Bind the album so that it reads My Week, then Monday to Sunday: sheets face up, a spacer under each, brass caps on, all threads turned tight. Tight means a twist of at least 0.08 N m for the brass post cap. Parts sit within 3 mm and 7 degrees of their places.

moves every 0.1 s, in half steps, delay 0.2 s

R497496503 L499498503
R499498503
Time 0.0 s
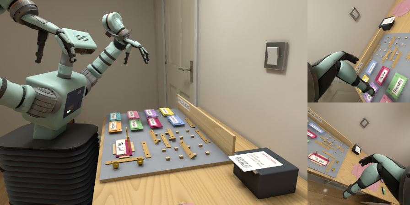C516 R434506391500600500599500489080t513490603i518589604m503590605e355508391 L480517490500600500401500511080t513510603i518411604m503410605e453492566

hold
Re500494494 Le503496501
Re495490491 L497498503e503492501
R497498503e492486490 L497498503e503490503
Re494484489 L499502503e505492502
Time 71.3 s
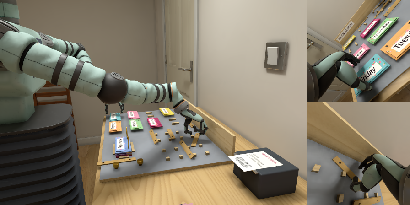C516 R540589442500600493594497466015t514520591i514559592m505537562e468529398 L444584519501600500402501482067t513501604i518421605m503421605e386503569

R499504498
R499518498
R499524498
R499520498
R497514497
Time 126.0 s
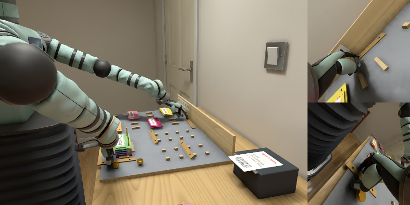C516 R459596407505600503481498598007t514524590i515552591m505536562e452508327 L527593500506600501402506482000t528435579i524406601m504466554e434525513

R498462501m500500497 L489498451
R498436501t500504498i500495498 L475498457i501503501e498500506
R497418503502502501500t501506498i501494498m500500497 L462498464i501504501
R500412506502506501500i501494497 L454498470
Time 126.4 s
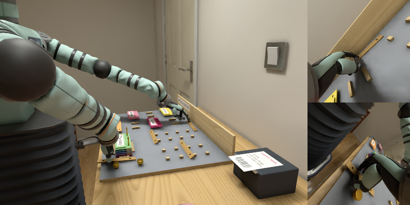C516 R460588406506600503481498598006t514525590i515551592m505536558e451502325 L526593489505600501402505481000t528435579i524406601m504466554e435526511

R504414507500510500500m500500497 L454498472
R506434508499522502500 L462498474i500503502
R506458508501532502500 L472498482i500503502
R510468509501536502500m500501498 L484498489
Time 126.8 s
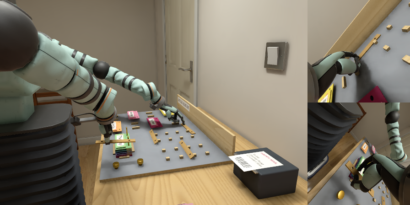C516 R461572407506600503488497599006t515525591i515551592m505536555e448492322 L518593483506600501402506481000t528435579i525407601m504466554e432528517

R514472510499538502500 L492496498
R518476511499538502500 L496484501
R521478512502538501500 L498470501i500503501
R524480511502538501500 L498458501i500500499
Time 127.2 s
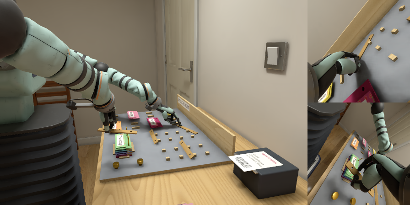C516 R464565409505600502516497599007t515525591i515551592m505537553e446491321 L515593481505600501402505481000t528435579i525408603m504466554e431528518

R524480511501538502500 L498456501i500498499
R523480513499538502500 L498470501
R523482515500538500500
R522482517502538501500 L498496501
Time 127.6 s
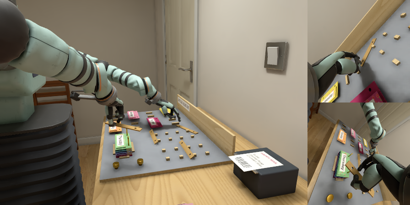C516 R470561412504600501547498588007t515525591i515551592m505537553e448493322 L515585481505600501402505482000t528435579i525409602m504466554e432526521

R522482517499538502500
R522482519499538502500
R519482520500536500500
R519482522500536500500
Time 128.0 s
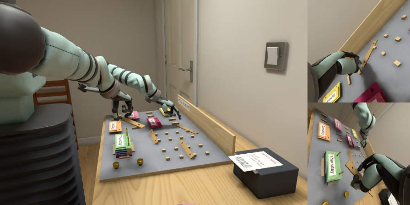C516 R475558415503600500568498574007t515525591i515551592m505537553e453498326 L515584481505600501402505482000t528435579i525408602m504466554e432525521

R516484523501538502500e537514544
R513488527499538502500
R509496527500538500500
R510506522500538500500
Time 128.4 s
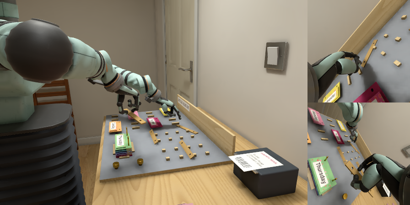C516 R480555419501600500586499551007t515525591i515551592m505537553e461501335 L515584481505600501402505482000t528435579i525408602m504466554e432525521

R514518517500536500500
R513540514499530502500
R511558512500522500500
R505570506500512500500
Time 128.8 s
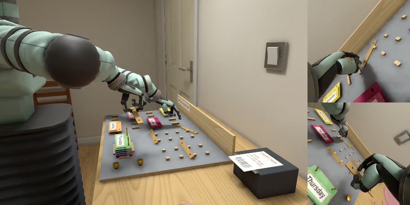C516 R483560424500600500597500523007t515525591i515551592m505537553e466508344 L515585481505600501402505482000t528435579i525408602m504466554e432525521

R499570502
R496542499
R496510499
hold
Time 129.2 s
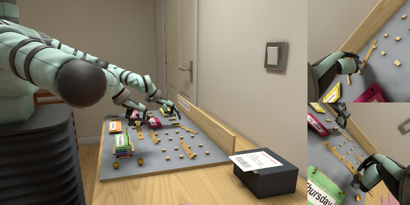C516 R484574425499600500598501518007t515525591i515551592m505537553e465518347 L515585481505600501402505482000t528435579i525408602m504466554e432525521

hold
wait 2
R499496502
hold
hold
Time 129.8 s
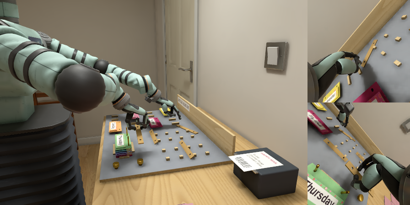C516 R484574425500600500598500518007t515525591i515551592m505537553e465518347 L515585481505600501402505482000t528435579i525408602m504466554e432525521

hold
Lt500501502i499500500m500500501
R498496499 Lt499513513i498500501m500502510
Lt495537525i496502501m500491534
R498496501 Lt489560524i495503502m500465548
Lt489559513i495503501m499445539
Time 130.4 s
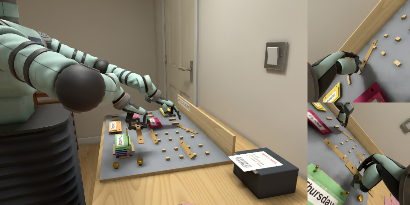C516 R484574425500600500598500518007t515525591i515551592m505537553e465518347 L515585481505600501402505482000t527447592i523408603m504468567e432525521

Lt489543501m499452518
Lt493524496m499475503
Lm500489499
hold
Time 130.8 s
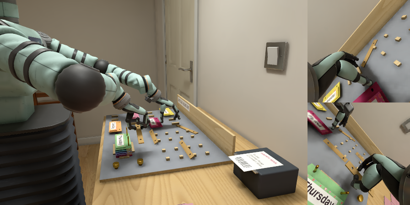C516 R484574425500600500598500518007t515525591i515551592m505537553e465518347 L515585481505600501402505482080t514506605i518411604m503415606e432525521

hold
Rt501507497i501495498m499498500 Lm500499500
hold
hold
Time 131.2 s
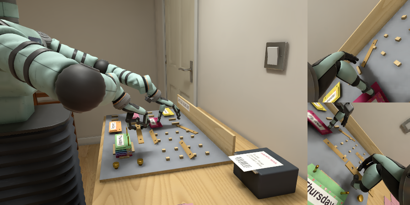C516 R484574425500600500598500518006t515525591i515551592m505537553e465518347 L515585481505600501402505482080t512511603i518411604m503410605e432525521

Rm500498500
hold
Rm500499501
hold
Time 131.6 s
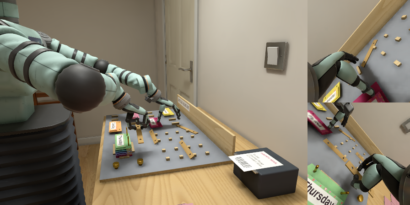C516 R484574425500600500598500518005t515525591i515551592m504534554e465518347 L515585481505600501402505482080t512511603i518411604m503410605e432525521

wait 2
R477498521494498498500 L498490514t500495501i500509501m500506500
R459498542490498497500e521522558 L497484532t500490501m500511500
R453498549488498497500 L498490558499500502500t500492501i500508501m500505500e492484535
R453498547488496497500 L499496577t500495500m500505500
R462500537490496497500 L498498587499500502500t500497501i500503501m500501500
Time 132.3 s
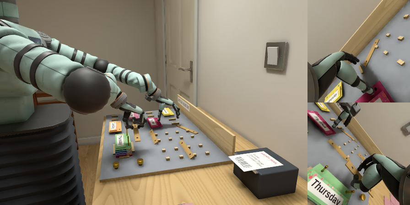C516 R478574432501600494598500519005t515525591i515551592m504534554e468522357 L515583488504600501402504482071t513503604i518420605m504418605e431524526

R474502524492498498500 L497500591499500502500t500495501i500504500m500502500
R484504512 L498500593499500502500t500499500i500499500m500500499
R492506506 L499500591499500502500t500496500i500501500m500501500
R496504501 L499500591499500502500t500497500m500501500
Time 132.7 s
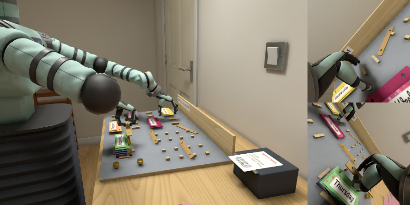C516 R472575437503599489598499521005t515525591i515551592m504534554e469526366 L515584505503600500402503482065t513499605i517424606m504419605e426522536

R498504499 L499500591499500502500t500502500i500499500e490486522
R498504499 L498500580
R498504499 L498498564499500502500
R499504498 L498498537
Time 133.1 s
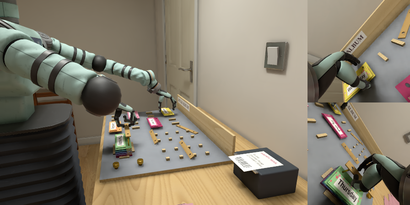C516 R472577438503599489598500521005t515525591i515551592m504534554e469527366 L515584526501600500402501482064t513498605i517422606m504420605e423519541

R499504498
hold
hold
hold
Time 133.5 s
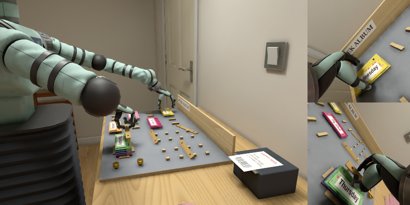C516 R472578438503599489598500521005t515525591i515551592m504534554e468527366 L515585533500600499402500482066t512500605i517421606m504420605e422519542

hold
hold
hold
R496498499 L497496497
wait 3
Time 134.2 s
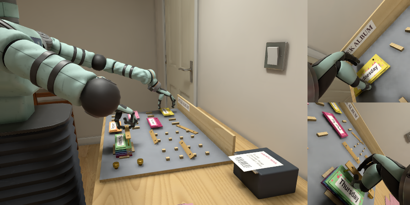C516 R472578438503599489598499521005t515525591i515551592m504534554e468528366 L515585532500600500402500482066t512500605i517421606m504420605e422519542

R499510498 L499508498
R499524498 L499520498
R498530499 L499522498
R498530499 L498516499
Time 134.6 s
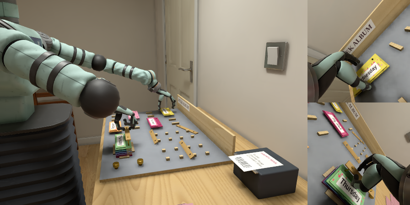C516 R472581437503599489598500521005t515525591i515551592m504534554e467529366 L515587532500600499402500482066t512500605i517421606m504420605e423520541

R498518499 L498510499
L496506499502500501500
hold
hold
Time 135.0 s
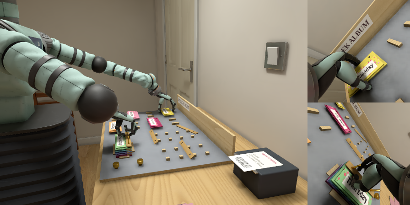C516 R472586438503599489598499521005t515525591i515551592m504534554e466531366 L515591532500600500402500482066t512500605i517421606m504420605e423522539

hold
Rt500503499i500497499 Lt500497499i500503499m500505500
Rt499500500i500499500
Rt500499500i500501500 Lt500497500i500504500m500505500
Rt500498500i500502500 Lt500495500i500506500m500505500
Rt500497500i500503500 Lt500495500i500506500m500505500
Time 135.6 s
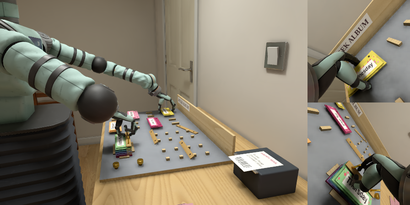C516 R472586438503599489598499521005t515525591i515551592m504534554e466531366 L515591532500600500402500482060t513497604i517424605m504425605e423522539

Rt499494500i499508500m500501504 Li500505500m500505500
Rt499496500i499506499m501501506 Lt500498500i500501500m500501500
Rm501501506 Lt500494500i500503500
Rm500501504 Li500502500
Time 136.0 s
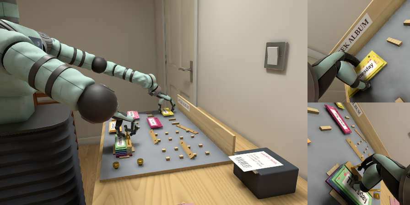C516 R472586438503599489598499521014t514520591i514558592m505535557e466531366 L515591532500600500402500482055t513496604i517428605m504428605e423522539

Rm500501503 Li500503500m500502500
R498486499m500501502 Li500504500
R502466501
R519452507500498500500e519468506
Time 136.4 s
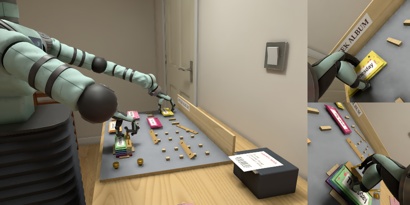C516 R472586438503599489598499521015t514520591i514559591m505536561e466531366 L515591532500600500402500482055t512495604i517428605m504428605e423522539

R541448518500494500500
R563456527502488501500 L497490497
R578472533502484501500 L495476490
R584484535502484501500 L487468471
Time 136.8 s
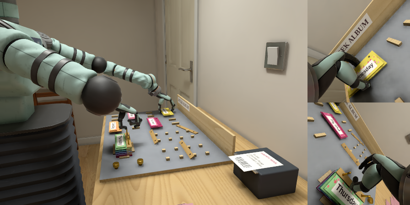C516 R479576440503599489597500524015t514520591i514559591m505536562e471523367 L515591532500600500402500482055t512495604i518428605m504428605e423522540

R586488535504484499500 L476468447
R586490535504484499500 L465472425
R588492536504482499500e511480528 L460476409e496498505
R588492536505482497500 L455480402e501500496
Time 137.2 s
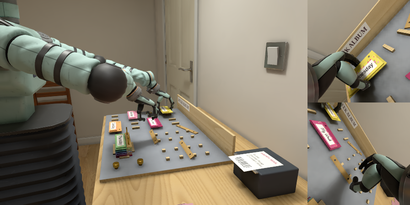C516 R498573448503600491593500536015t514520591i514559591m505536562e473518370 L512585524500600500402500482055t512495604i518428605m504428605e421520543

R588492536503484497500 L456482400e505506489
R588494536502484499500 L456482400e511510482
R586494535504482499500 L455482402e515512477
R580492533505484497500 L455482402e517512470
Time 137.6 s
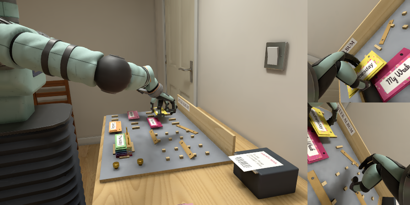C516 R520572458504600494587499549015t514520591i514559591m505536562e475514379 L501580500500600500402500482055t512495604i518428605m504428605e421521542

R571492529503486497500 L455482402e521512464
R548494520502490499500 L456482400
R521496508 L455482402
L455480402
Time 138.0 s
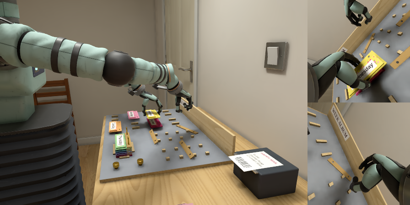C516 R535571464505600496582498557015t514520591i514559591m505536562e476513390 L493578481500600500402500482055t512495604i518428605m504428605e425524534

L455480402
L458482407
R496498499 L463486419e521506442
L472488444
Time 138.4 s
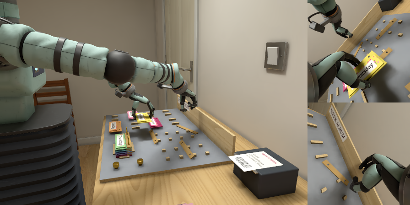C516 R536571464505600497581498558015t514520591i514559591m505536562e476513391 L484574459500600500402500482055t512495604i518428605m504428605e430528521

L488492476
hold
hold
hold
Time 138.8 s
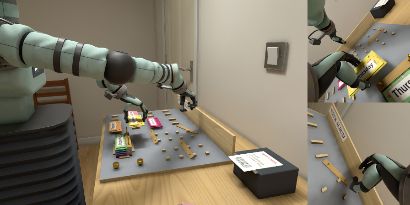C516 R536571464505600497581497558015t514520591i514559591m505536562e476513391 L480572449500600500402500482055t512495604i518428605m504428605e432528516

hold
hold
L498498501
hold
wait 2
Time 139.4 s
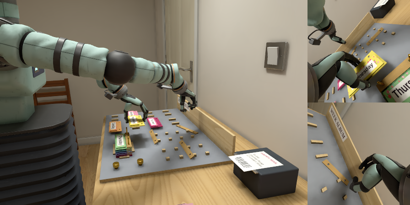C516 R536571464505600497581497558015t514520591i514559591m505536562e476513391 L480573449500600500402500482055t512495604i518428605m504428605e432528516

R496514507 L479498473
R494534515 L460498443502500501500
R492550521 L455498433
R493558525 L458500436502500501500
R493558525 L466502451
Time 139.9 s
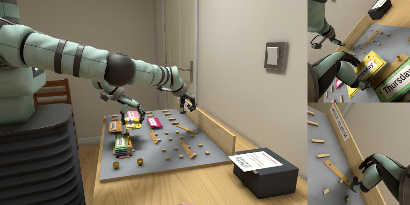C516 R536578467505600497581498558015t514520591i514559591m505536562e474517396 L473573439500600501402500482055t512495604i518428605m504428605e433531508

R491552523 L476502466500502500500
R494528515 L485504481
L492504493
R496496499 L497504497
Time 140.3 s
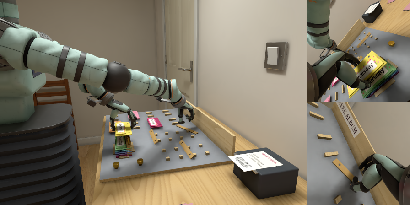C516 R535589472505600497581498558015t514520591i514559591m505536562e469522405 L468574431499600502402500482055t512495604i518428605m504428605e432533500

L498504499
R496496499 L498502501
L498502501
L498504501t501494500
